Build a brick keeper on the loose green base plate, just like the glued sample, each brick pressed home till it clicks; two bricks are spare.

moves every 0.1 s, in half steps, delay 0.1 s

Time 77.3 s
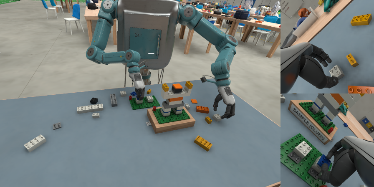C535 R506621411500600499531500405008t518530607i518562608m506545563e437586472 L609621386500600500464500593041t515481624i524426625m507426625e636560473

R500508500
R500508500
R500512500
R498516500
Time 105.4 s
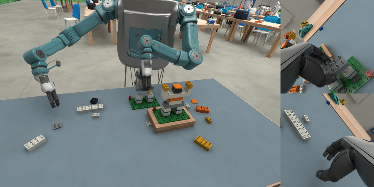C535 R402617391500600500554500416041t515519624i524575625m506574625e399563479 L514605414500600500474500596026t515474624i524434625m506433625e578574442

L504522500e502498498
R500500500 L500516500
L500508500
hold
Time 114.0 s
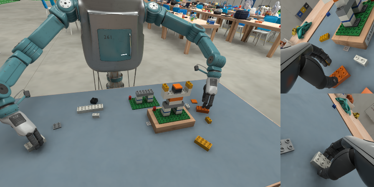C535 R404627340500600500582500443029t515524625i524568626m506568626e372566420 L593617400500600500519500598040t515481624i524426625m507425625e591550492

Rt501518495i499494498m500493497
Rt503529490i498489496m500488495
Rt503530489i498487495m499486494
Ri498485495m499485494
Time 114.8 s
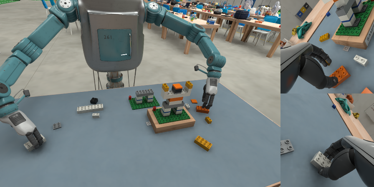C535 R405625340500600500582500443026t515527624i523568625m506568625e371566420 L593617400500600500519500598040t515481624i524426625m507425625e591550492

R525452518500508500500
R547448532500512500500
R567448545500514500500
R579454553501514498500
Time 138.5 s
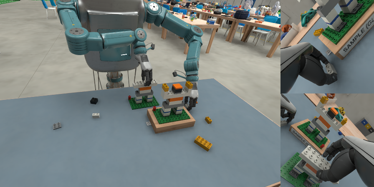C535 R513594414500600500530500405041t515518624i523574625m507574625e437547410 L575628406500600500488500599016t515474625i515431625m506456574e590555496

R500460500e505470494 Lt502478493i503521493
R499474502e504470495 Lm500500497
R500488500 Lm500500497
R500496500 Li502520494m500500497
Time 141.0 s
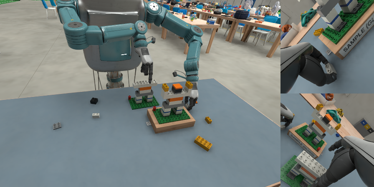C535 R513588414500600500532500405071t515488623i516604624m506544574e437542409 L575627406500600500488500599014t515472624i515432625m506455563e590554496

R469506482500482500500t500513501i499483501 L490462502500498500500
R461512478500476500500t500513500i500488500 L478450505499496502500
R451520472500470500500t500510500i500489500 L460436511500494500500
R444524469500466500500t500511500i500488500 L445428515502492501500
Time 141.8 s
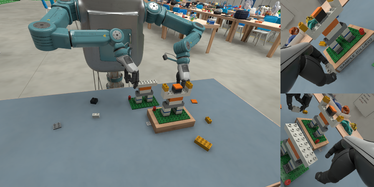C535 R492596402500600500569500427030t515515625i515576625m506544574e404543402 L556602411500600499479501598014t515472624i515432625m506455563e592548496

R440530467500464500500t500499500i500498500m500500499 L420442522502494501500
R440530467500464500500t500504500m499500500 L420446521502494501500
R442530468500464500500t500506500i500496500m500500499 L418450523500492500500
R442530468500464500500t501513498i501489498m500500497 L418456523500492500500
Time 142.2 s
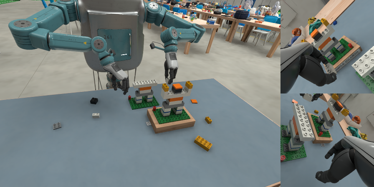C535 R480602395500600500586500448026t515518624i515573625m506544574e386542404 L539590416500600499473501596014t515472624i515432625m506455563e589551486

R442530468502464501500t500501500i500501500m500500501 L430476519500494500500
R442532468502464501500e458476510 L448498514503496499500e474514451
R444532469500464500500i499508501m500500502 L471514507
R445532467500464500500 L490520502
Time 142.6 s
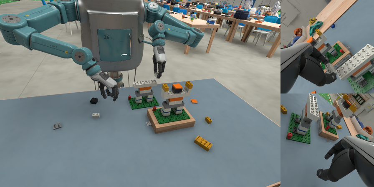C535 R469608390500600500595500469023t515520624i516572625m506543574e378539406 L527588419500600499470501596014t515472624i515432625m506455563e585553477

R446534469499462502500 L499516502
R448536470500464500500
R456536476500468500500
R467532481500474500500
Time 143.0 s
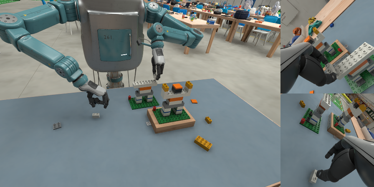C535 R457617382500600500600500497025t515519624i515574625m506544574e373541408 L527590419500600500470500595014t515472624i515432625m506455563e584555477

R479524488500480500500
R489518495500486500500
L500500500500498500500
hold
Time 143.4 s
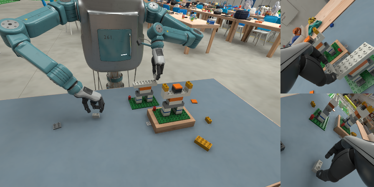C535 R454620381500600500600500508025t515519624i515574625m506544574e373545409 L527590419500600500470500595014t515472624i515432625m506455563e584555476

R500500500
hold
L500502500
L498506499500502500500
L498510499
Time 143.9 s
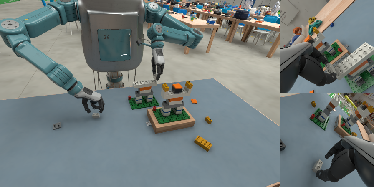C535 R454620381500600500600500508025t515519624i515574625m506544574e373545409 L527591419500600500470500595014t515472624i515432625m506455563e584555476

L499510502500502500500
L499510502
L500510500
L500508500
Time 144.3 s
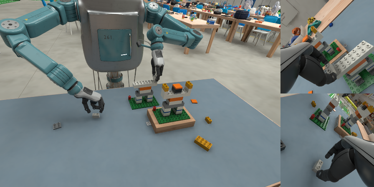C535 R454620381500600500600500508025t515519624i515574625m506544574e373545409 L527593419500600500471500596014t515472624i515432625m506455563e584556477

L500506500
L500504500
L500504500
L500506500
L500506500
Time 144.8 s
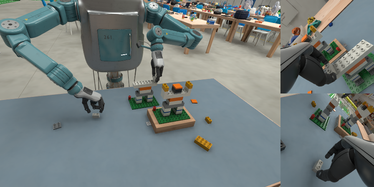C535 R454620381500600500600500508025t515519624i515574625m506544574e373545409 L527594419500600500471500596014t515472624i515432625m506455563e584556478

L500506500
L500508500
L500510500
hold
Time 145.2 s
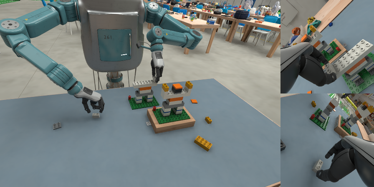C535 R454620381500600500600500508025t515519624i515574625m506544574e373545409 L527594419500600500471500596014t515472624i515432625m506455563e584557478

L500508500
L500508500
L500510500
L500512500
L501500498500500500500
L500500500
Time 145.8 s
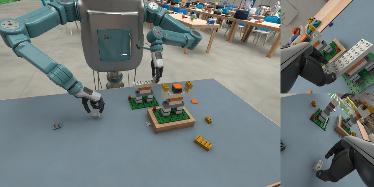C535 R454620381500600500600500508025t515519624i515574625m506544574e373545409 L527594419500600500471500596014t515472624i515432625m506455563e584557478

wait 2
L500502500
hold
Lt501482495i503519495
R502510501 Lt500492498i501509498
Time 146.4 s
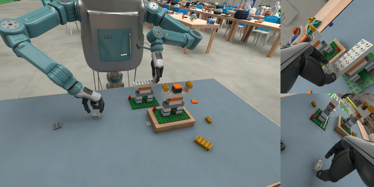C535 R454620381500600500600500508025t515519624i515574625m506544574e373545409 L527594419500600499471501596014t515472624i515432625m506455563e584557478

R504522502 L502500501t500501500i500499500
R502530501
R500530500t500502500i500499500 L500500500t500502500i500498500
R499524502t500506500i500495500 Lt500502500i500498500
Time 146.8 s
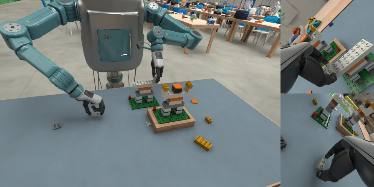C535 R454626381500600500600500508025t515519624i515574625m506544574e375548409 L527594419500600500471500596017t515474624i515430625m506455563e584557478

R500514500 L500498500t500504500i500497500
Rt500505500i500495500 L500494500t500506500i500495500m500501505
Rt500504500i500495500 L500486500i500497500m500502507
Rt500504500i500495500 L500476500i500499500m500501509
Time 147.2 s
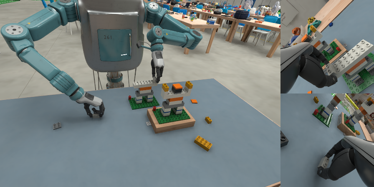C535 R454628381500600500600500508017t515525624i515570626m506543574e375549409 L527593419500600500471501596024t514479624i515425625m506457567e584556478

Rt500504499i500495499 L500466500
Rt501512497i502488497m500500497 L500468500m500499504
Rt502519494i503481494 L500478500t501500500
Rt502520494i503481494m500500497 L500488500m500500502
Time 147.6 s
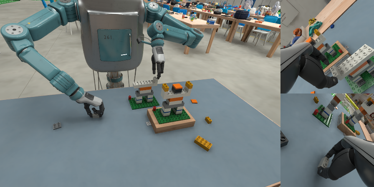C535 R454628381500600500600500508014t515526624i516568625m506544572e375549409 L527587419500600499471501596025t515481624i515425625m506456573e584554476

Rt501521494i502479494m500500497
Ri502479493m500500497
Rm500500497
Rm500500497
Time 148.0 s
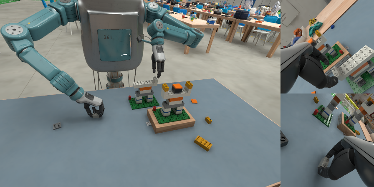C535 R454628381500600500600500508014t515527624i515567625m506544568e375549409 L527586419500600499471501596025t515481624i515425625m506457574e584554476

R500494500500502500500 L511500500
R502484501t502521494m500500497 L526500501500502500500
R506474505500508500500 L546506501
R512470508500516500500 L563514497
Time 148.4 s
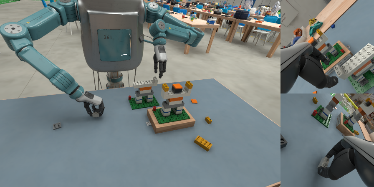C535 R455625381500600500600500505014t515527624i515567625m506544565e374547409 L532587419500600500472500596025t515481624i515425625m506457574e587552481

R520466513500524500500m500501498 L578522491500502500500
R529460519500532500500e503454488 L592528484
R538456523500534500500e508456488 L598532476499502502500
R541456527500536500500 L596534471499502502500
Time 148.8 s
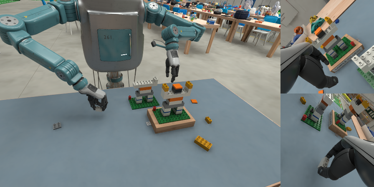C535 R460616385500600500599500484015t515527624i515567625m506545563e374539407 L550593416500600500473500596025t515481624i515425625m506457574e593547495

R541458527502536501500 L593536463500502500500
R541458525501536498500 L589538457
R543460526501536498500 L587540451498502499500
R543462526500536500500 L583540445498504499500
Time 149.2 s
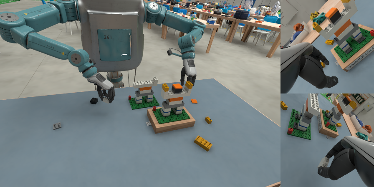C535 R469608391500600500591500459015t515527624i515567625m506545563e377539406 L570601407500600500474500597025t515481624i515425625m506457574e593547498

R543462526500538500500 L577542440e491512465
R542462528501536498500 L571542433500502500500
R542464528501536498500 L567542429498502499500
R544464528500536500500 L559546426498502499500
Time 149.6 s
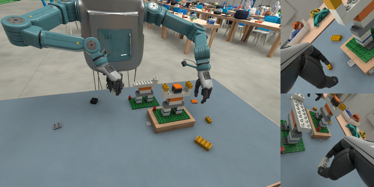C535 R478599396501600500577500436015t515527624i515567625m506545563e386540403 L586610393499600500476500597025t515481624i515425625m506457574e590550489

R546464529500536500500e575492485 L548546432498502499500
R546464529500536500500 L535542441
R544466528500536500500 L521534459499502497500
R544468528500534500500 L509526475
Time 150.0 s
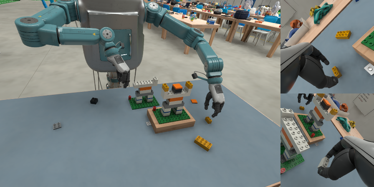C535 R488592403501600500558500418015t515527624i515567625m506545563e403539401 L595618382500600500478500598025t515481624i515425625m506457574e583555476

R546470529499534502500 L501516487
R549472533499536502500 L500506496500500500500
R542484528500532500500
R532500521500524500500
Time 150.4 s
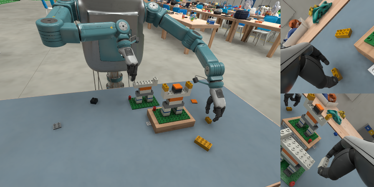C535 R497586409500600500535500406015t515527624i515567625m506545563e421539403 L595620380500600500478500598025t515481624i515425625m506457574e582556474

R518514513500514500500 L498500499
R508520506e515504505
R502516501
R501508498
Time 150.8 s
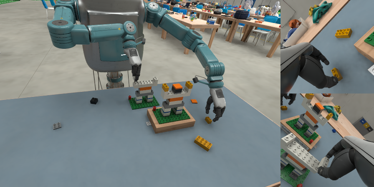C535 R500590411500600500529500404015t515527624i515567625m506545563e426540404 L595621380500600500478500598025t515481624i515425625m506457574e582556474

hold
R498502499
hold
hold
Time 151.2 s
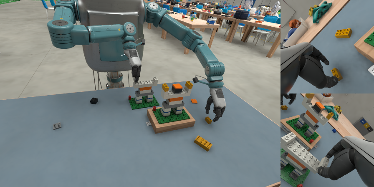C535 R500590410500600500530500404015t515527624i515567625m506545563e425541404 L595620380500600500478500598025t515481624i515425625m506457574e582556474

hold
R502504501
R502508501
R502510501500502500500
R502510501
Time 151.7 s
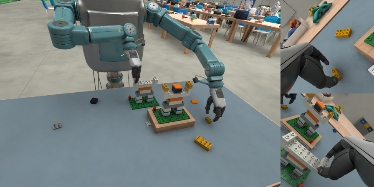C535 R500591411500600500529500404015t515527624i515567625m506545563e426541404 L595620380500600500478500598025t515481624i515425625m506457574e582556474

R500510500
R500508500
R500506500
R500504500
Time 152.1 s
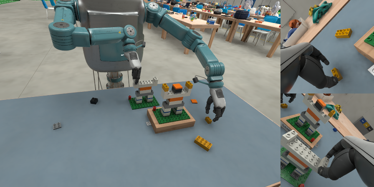C535 R500593411500600500529500404015t515527624i515567625m506545563e426543405 L595620380500600500478500598025t515481624i515425625m506457574e582556474

R500504500
hold
R500506500
hold
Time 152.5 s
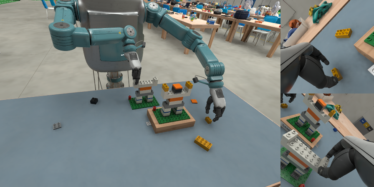C535 R500594411501600500529500404015t515527624i515567625m506545563e426543405 L595620380500600500478500598025t515481624i515425625m506457574e582556474

R498508499
hold
R498510499
R498512499
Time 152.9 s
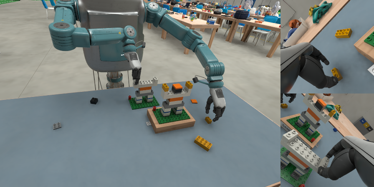C535 R500594411501600500529500404014t515527624i515567625m506545563e426543405 L595620380500600500478500598025t515481624i515425625m506457574e582556474

R499512502
R499508502
R500510500
hold
R500500500500500500500
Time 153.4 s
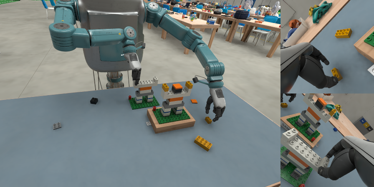C535 R500595411501600500529500404014t515527624i515567625m506545563e426543405 L595620380500600500478500598025t515481624i515425625m506457574e582556474

hold
hold
Rt501521494
hold
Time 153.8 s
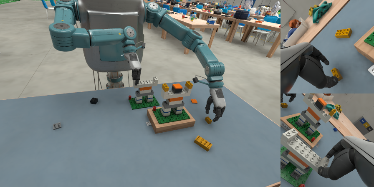C535 R500594411501600500529500404015t515527624i515567625m506545563e426543405 L595620380500600500478500598025t515481624i515425625m506457574e582556474

hold
Rt501520494i503481494 L500502500
Rt500510498i501491498 L501510503
R499500502t500499500i500500501 L502520505
Ri500501500 L501530503
R500500500t500498500i500501500 L500534500t500497500i501503500
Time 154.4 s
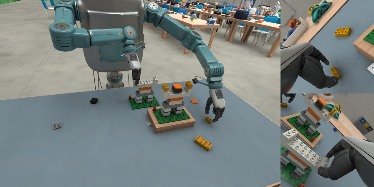C535 R500594411501600500529500404016t515526624i514569626m506545563e426543405 L595623381500600500478500598025t515481624i515425625m506457574e581558474

Rt500498500i500501499 L500526500t500495500i501505500
R500498500t500497500i500503500 L500512500i500505500
R500488500t500494500i500506500m500499504 Lt500496500i500505500
R500476500t500495500i500504500m500499507 Lt500496500i500505500
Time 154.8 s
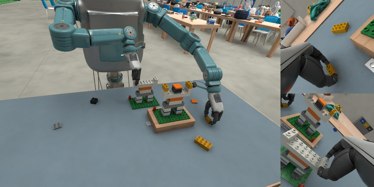C535 R500594411501600500529500404020t515523624i514571625m506545563e426543405 L595628381500600500478500598018t515476624i515430625m506457574e580559473

R500460500i501502500m500498508 Li500505500
R500450500t501499500m500500506 Li500504499
R500458500m500500504 Lt501490497i502511497m500500498
R500474500m500501503 Lt502482494i503518494m500500497
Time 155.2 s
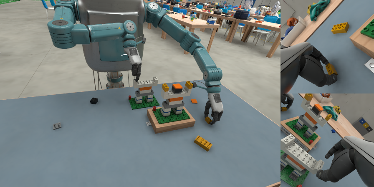C535 R500585411501600500529500404025t515519624i515574625m506543572e426539404 L595628381500600500478500598016t515475625i515432625m506457574e580559473

R500488500 Lt502479494i503519494m500500497
R500496500 Li502519494m500500497
Lm500500497
Lm500500497
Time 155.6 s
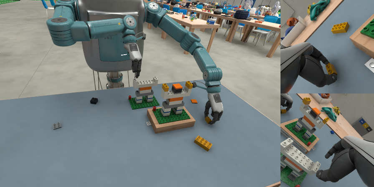C535 R500583411501600500529500404025t515519624i515574625m506544574e426538404 L595628381500600500478500598014t516474624i516433625m506457570e580559473

Lm500500497
Rt500497501i500505501
Rt499488502i499515502 Lm500500497
Rt500478501i500523500
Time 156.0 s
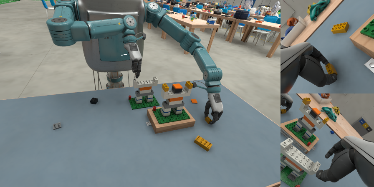C535 R500583411501600500529500404032t515515625i515580627m506544574e426538404 L595628381500600500478500598014t516474624i515433625m507457567e580559473

Rt500474498i500522498 Lm500500497
Rt501480497i501517497
Rt500489497
Lt501480494m500499499
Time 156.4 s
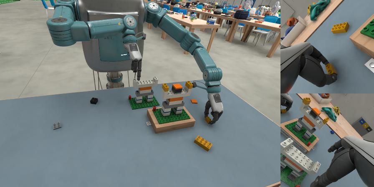C535 R500583411501600500529500404070t515489624i515604624m506544574e426538404 L595628381500600500478500598014t516474624i515433625m507457564e580559473

hold
hold
hold
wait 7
R488504492499504502500t500510502i499494501 L500490500
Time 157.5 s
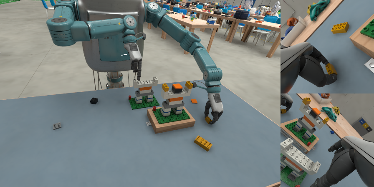C535 R500583411501600500529500404071t515488623i516604624m506544574e426538404 L595628381500600500478500598014t515474624i515433625m507456563e580559473

R473508486500512500500t500515501i499488501 L498476504
R457514479500518500500t500516498i500488500e468498492 L494460513
R443520470500524500500t500512493e459482488 L486448527500498500500
R429524462500530500500t500511487i500493491e448482488 L472438544
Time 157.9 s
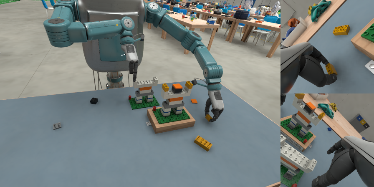C535 R493585407500600500519500402048t515504623i515590626m506544574e420537402 L594622383500600500478500598014t515474624i515433625m507456563e584556478

R418528457500534500500t500510485i500489483e441482489 L457434562500498500500
R415530456500536500500t501511488i501489483e440490493 L448434569
R414530453500536500500t501512493i501491489e440504497 L440438570502498501500
R416532454502536501500i501491497 L433442567
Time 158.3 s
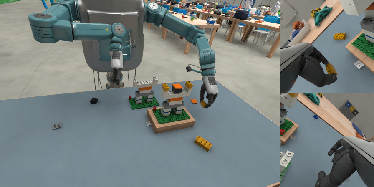C535 R476591398501600500494500400029t516517608i516578609m506544574e407536400 L585608395501600499476501597014t515474624i515433625m507456563e591549492

R414532453501536503500t500502499i500496499 L427446562501498503500
R415534456499538502500t500498500i500499500 L422448557501496503500
R415534456499538502500t500500501i500497500e441512509 L417450553
R415536456500536500500e444510512 L413450547502498501500
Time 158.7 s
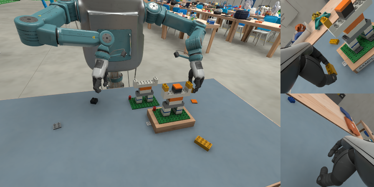C535 R458599388500600500467500406022t516521606i517572607m506544574e393540402 L569596408500600499474501597014t515474624i515433625m507456563e594545499

R415534456500536500500t500503500e446510513 L410452541502498501500
R415536456500536500500t501503499i501497499e450514515 L404456534502498501500
R417538456500536500500t501507498i501494498m500500497e456514515 L400458528502498501500
R417540454497536501500t500499500i500499500m499500500e462514516 L396462522502498501500
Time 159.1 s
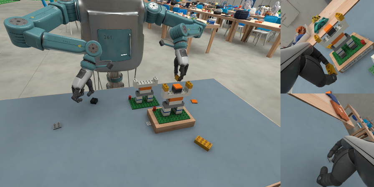C535 R440606378500600500443501418017t517524606i517568607m506544574e382542405 L550586416500600499472501596014t515474624i515433625m507456563e592546493

R418542457499536502500t500499500i499502501m500500501e467516516 L397470515502498501500
R420544458500538500500t500498501m500500502e472516514 L412490505502498501500
R422548459500536500500e479516513 L435508499e464520434
R437546465498530499500i500501500e489516510 L463518499e478512466
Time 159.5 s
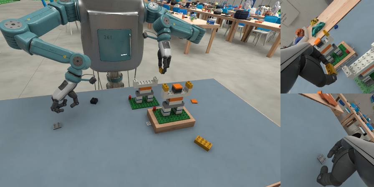C535 R423615369500600500423500436017t517525606i517569608m506544574e376546408 L530582419500600499471501596014t515474624i515433625m507456563e585551476

R452542474497524501500 L487520501
R472534485499518502500 L499516502
R487526494500512500500
R495514498 L501504498
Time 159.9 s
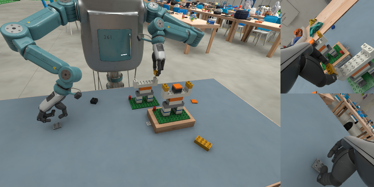C535 R414624364500600500414500450017t517525607i517569608m506544574e376549409 L527585419500600500471500596014t515474624i515433625m507456563e584552476

hold
hold
hold
L500502500
L500506500
